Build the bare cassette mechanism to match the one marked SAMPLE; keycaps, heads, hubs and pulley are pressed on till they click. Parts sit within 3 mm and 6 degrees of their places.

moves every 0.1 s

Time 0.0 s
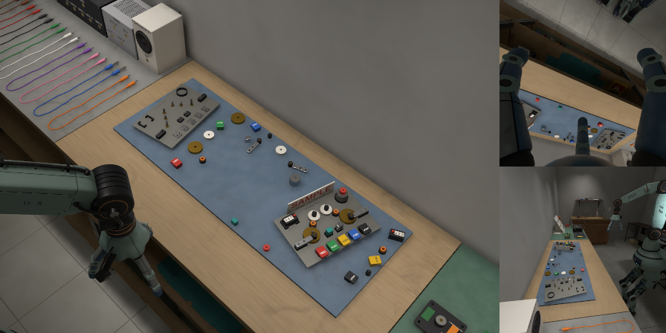C550 R441741384500600499431500572142t500418647i571541647m429541647e365647357

hold
R500496500
R501488501e500490500
R501481501e501480500
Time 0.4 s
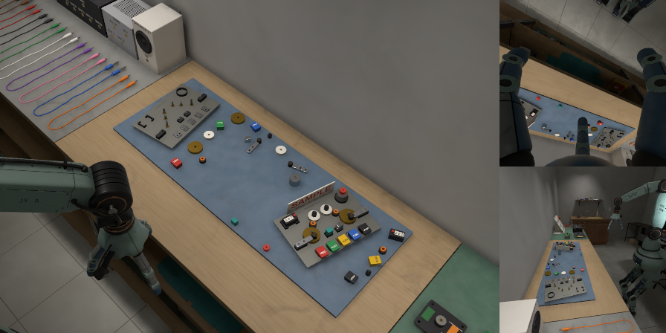C550 R440738383500600500431500572142t500418647i571541647m429541647e364646357

R502481502e502475500
R501488501500500500500e503479500
R499495499e501488500
R498500498
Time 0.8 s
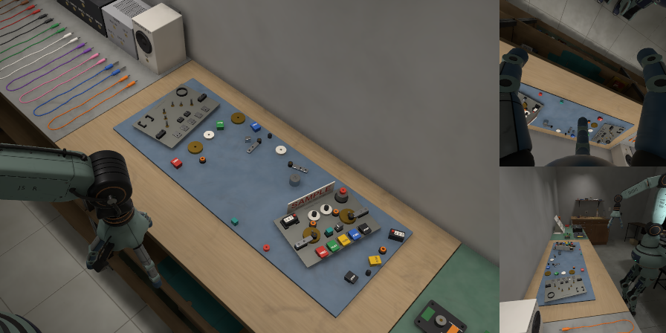C550 R441733384500600500431500572142t500418647i571541647m429541647e365637357

hold
R498498498500500500500
R500499500
hold
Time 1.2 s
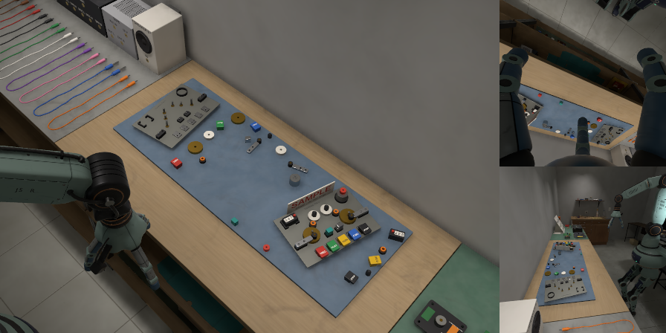C550 R440733384500600500431500572142t500418647i571541647m429541647e365637357

B500499504
B501496514
B501493526
B502491536
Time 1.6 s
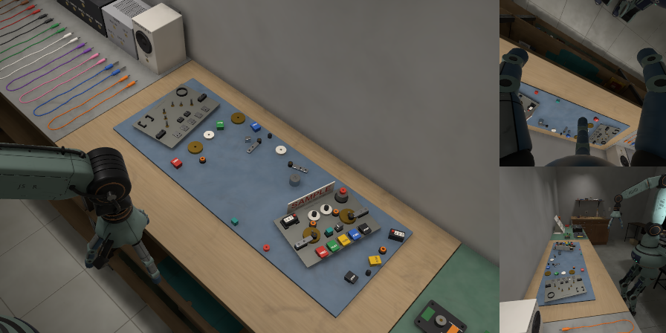C550 R440733387500600500427500568142t500418647i571541647m429541647e366637356

B502488546
B503485555
B503484563
B504483568
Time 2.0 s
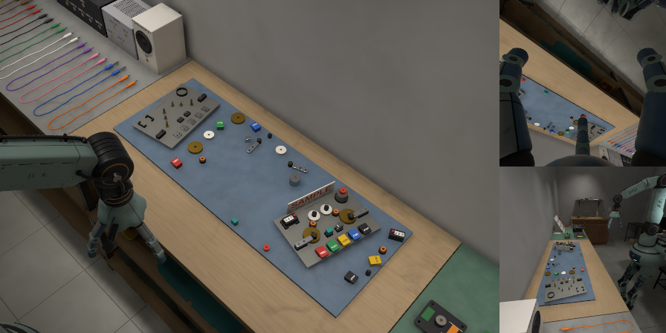C550 R439733396500600500416500554142t500418647i571541647m429541647e371637354

B504481574
B504480576
B505479579
B505480578
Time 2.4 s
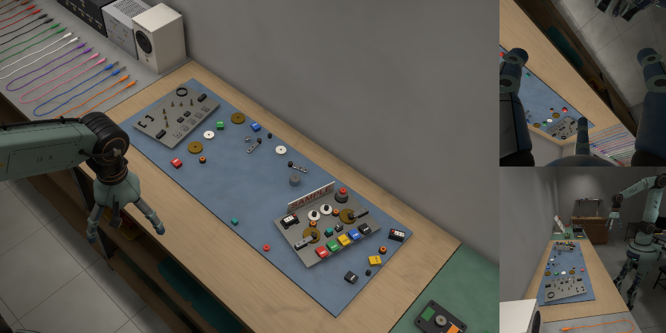C550 R434733408500600500406500534142t500418647i571541647m429541647e378637351

B504481575
B504482572
B504483565
B503485558
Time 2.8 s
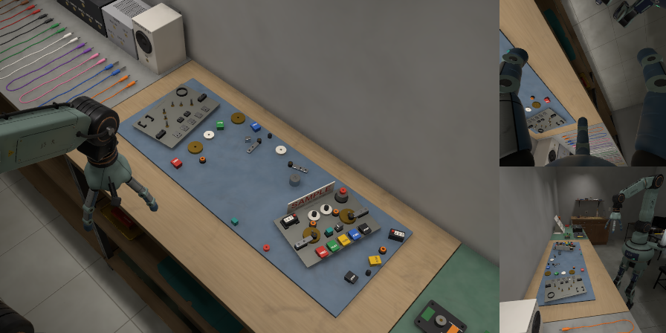C550 R428733419500600500401500513142t500418647i571541647m429541647e385637351

B502487550
B502489541
B502492530
B501495519
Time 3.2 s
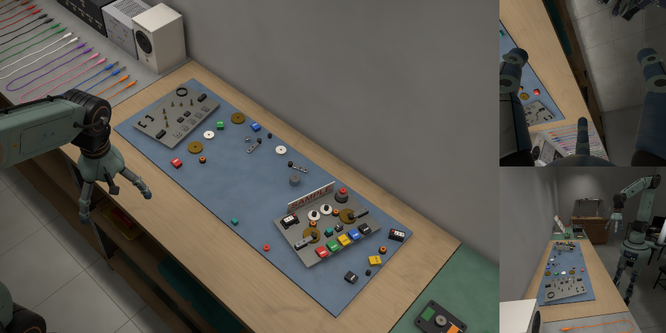C550 R424733424500600500400500502142t500418647i571541647m429541647e389637351

B500498509
B499499507
B497497514
B496494526
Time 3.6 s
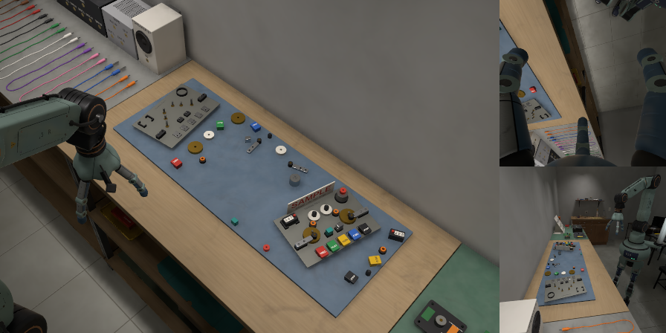C550 R421733424500600500400500498142t500418647i571541647m429541647e390637351

B495491538
B493488549
B492486558
B491484564
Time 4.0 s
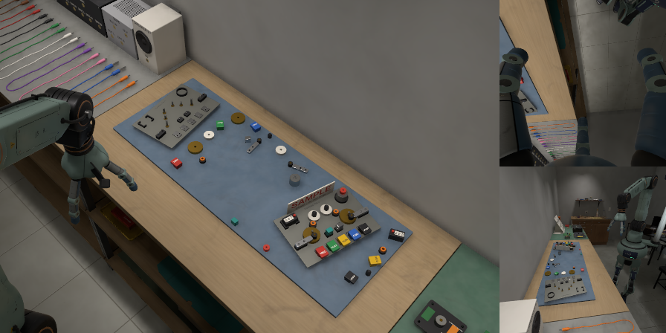C550 R415733425500600500401500483142t500418647i571541647m429541647e394637348

B491483570
B490482576
B490481579
B490481578
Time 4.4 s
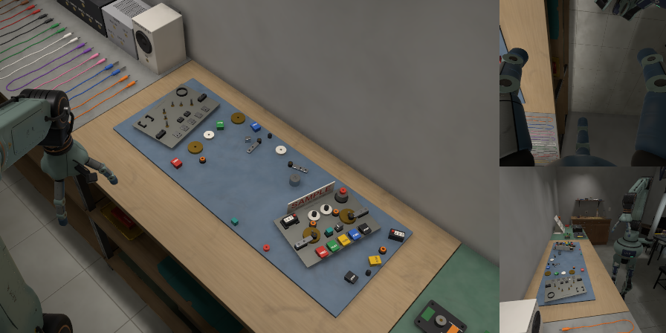C550 R404733425501600500408500461142t500418647i571541647m429541647e401637345

B490481578
B490482576
B490483572
B491484566
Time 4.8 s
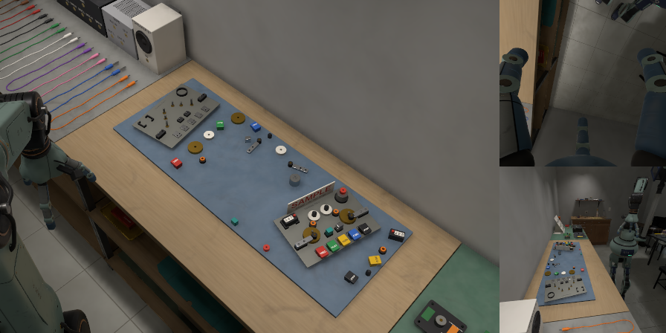C550 R395733423501600500417500444142t500418647i571541647m429541647e408637344

B492486559
B493488551
B494490542
B496493530
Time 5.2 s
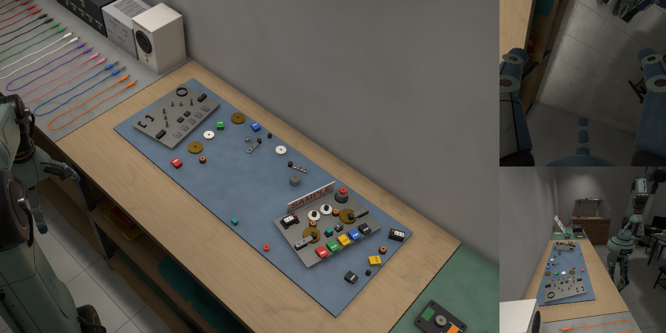C550 R388733419500600500428500430142t500418647i571541647m429541647e414637344

B497496519
B499498508
hold
hold
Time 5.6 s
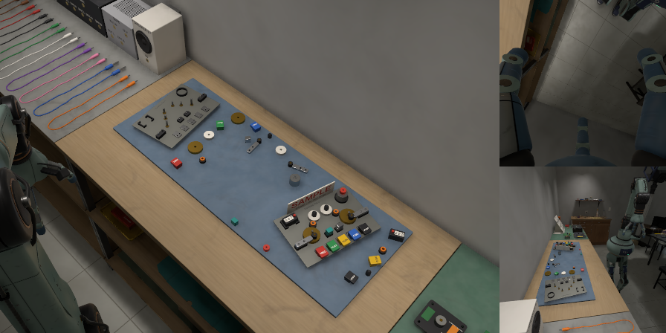C550 R386733419500600500430500429142t500418647i571541647m429541647e415637344

hold
hold
R512503500500502500500t500504500i496498500m504498500
R526507501500506500500t500512500i490494500m510494500
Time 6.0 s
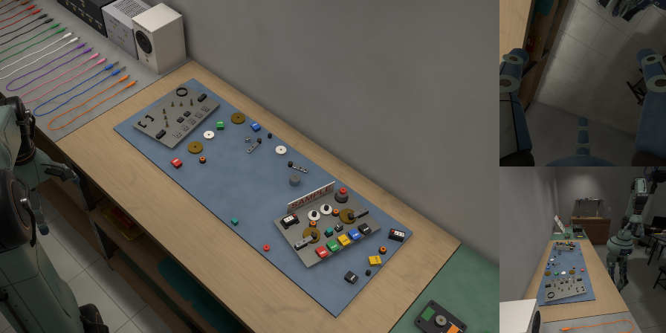C550 R390734419500600500428500430142t500421647i568540647m432540647e415637344

R543511502500510500500i490494500m510494500
R556515502500514500500t500510499i491495499m509495499
R564517503500518499500t500507500i491495500m509495500
R567518503500521499500t500506500i490495500m510495500
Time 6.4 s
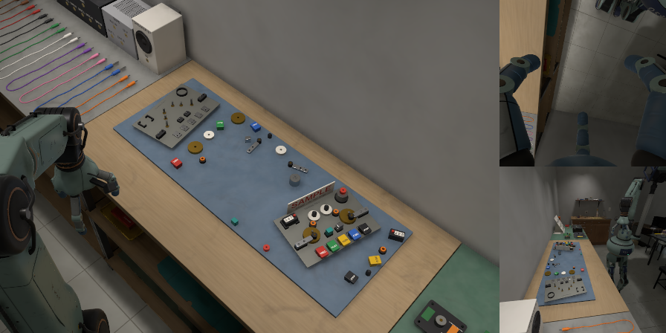C550 R414740420499600499414499448114t500434647i556532647m444532647e415637343

R569519502500523499500t500505500i490494500m510494500
R568519502501525499500t500506500i490494500m510494500
R569519503500527498500t500507500i490494500m510494500
R570519503500528498500t500508500i490494500m510494500
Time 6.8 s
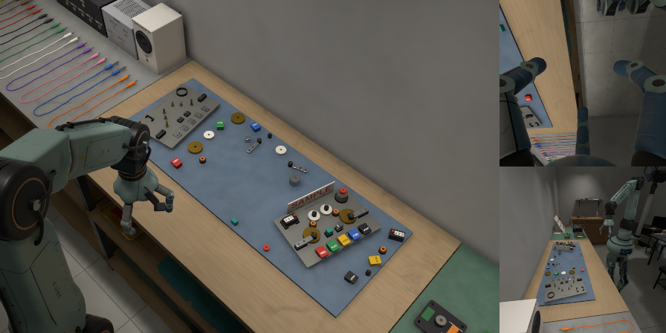C550 R443748421499600500401499484091t500441647i544525647m456525647e418638352

R568519503500528498500t500508500i490494500m510494500
R569519502500530498500t500509500i490494500m510494500
R568519502500531499500t500509500i489494500m511494500
R568519502500531499500t500509500i489494500m511494500
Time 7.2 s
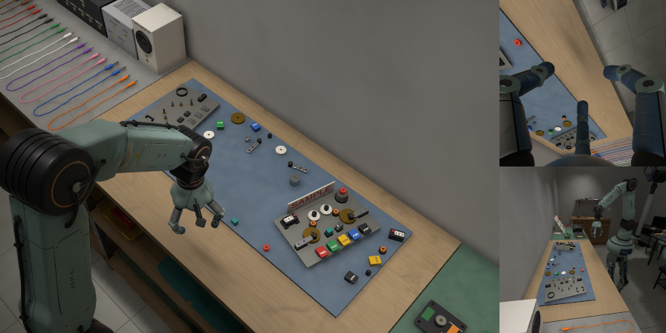C550 R473756422498600500404498528066t500452647i532519647m468519647e430641365

R568519503500530498500t500512500i489494500m511494500
R568519503500531498500t500512500i490494500m510494500
R568519503500531499500t500512500i495497500m505497500
R569519503500530499500t500512500i496497500m504497500
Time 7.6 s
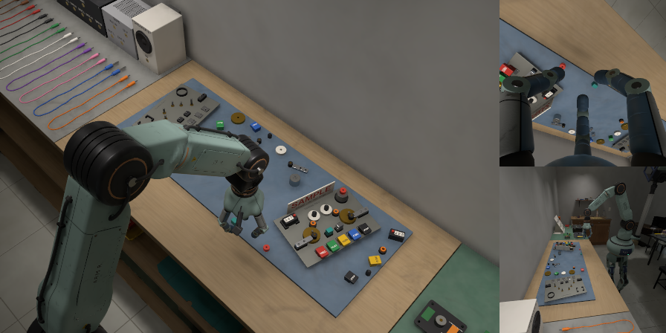C550 R502764423499600500426499568041t500466647i522513647m478513647e448649375

R570519503500530499500t500509500i499499500m501499500
R569519502500529499500t500508497i487493495m513493495
R568520502500527499500t500505500i499500500m501500500
R567520503500525499500t500508498i491495496m510495496
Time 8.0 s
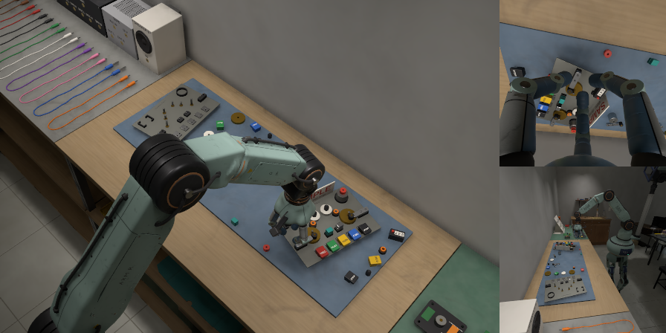C550 R531772424498600500460500592025t500476646i516510645m484509645e469663382

R569520503500524498500t500514495i485491492m515491492
R568519503500522498500t500500501i504502501m496502501
R565518503501520499500
R559517503501516499500t500492504
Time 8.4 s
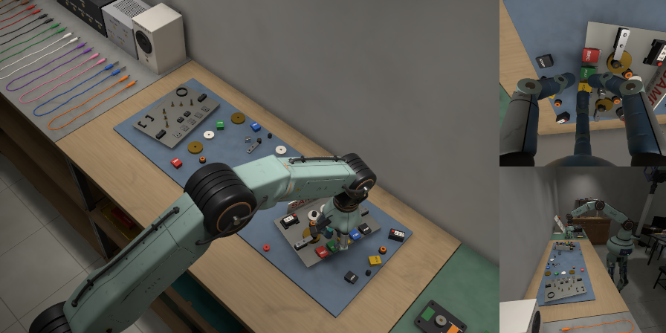C550 R556779425499600500487500599019t500480646i514508644m486508644e488684384

R547514502500511499500
R533510502500507499500
R517506502501504499500
hold
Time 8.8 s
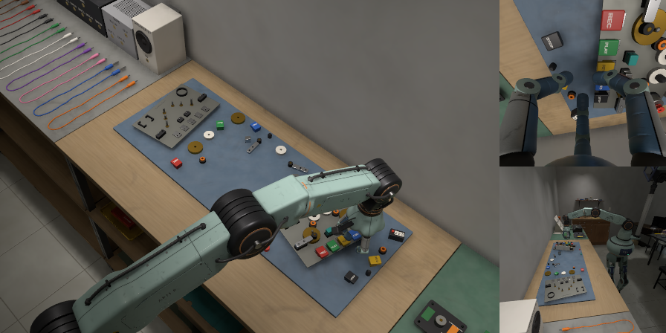C550 R572784426499600500499500600030t500477647i520511646m480511646e498703384

R501500501
R500500501500500499500
hold
R500500500
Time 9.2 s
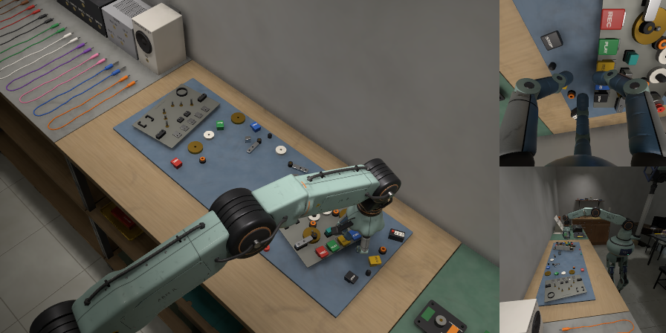C550 R572784426500600500499500600030t500477647i520511646m480511646e498702384

hold
B497495500
B491487500
B484479501
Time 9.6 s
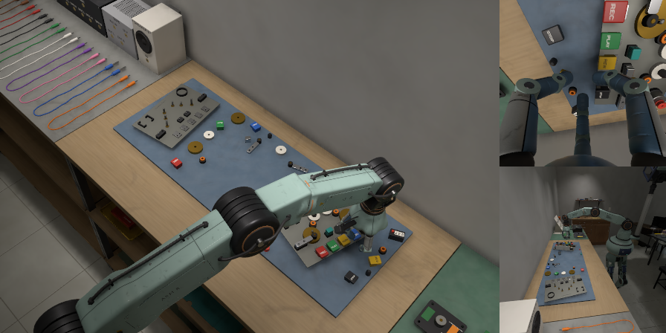C550 R575783426501600500499500600030t500477647i520511646m480511646e501702384

B480474502
B478471502
B480473501
B483477501
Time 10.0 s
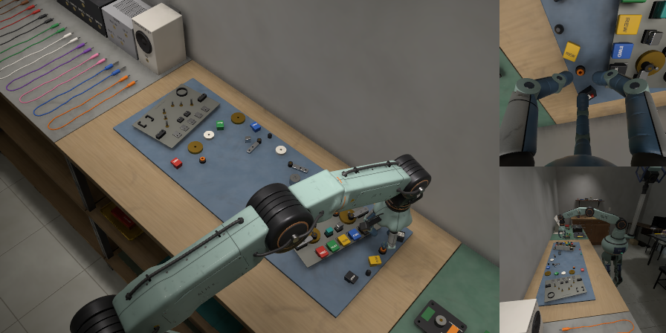C550 R590784429500600500499500600030t500477647i520511646m480511646e515702387

B489485501
hold
hold
hold
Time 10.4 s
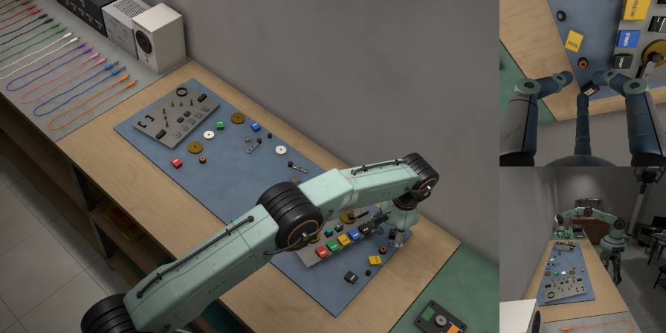C550 R593784430500600500499500600030t500477647i520511646m480511646e520702388

hold
hold
hold
hold
